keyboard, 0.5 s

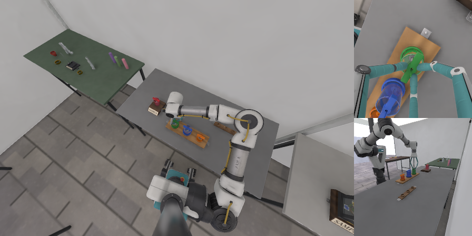R -13 852 368, 0 100 -1, 51 1 86, 18, tips 0 -18 199, 11 8 199, -11 8 199. Base. Camera 944, 0 91 42, 100 0 0

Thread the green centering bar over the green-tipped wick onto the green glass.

> f2 z5 thumb 0 -5 0 index 2 3 0 middle -1 4 0
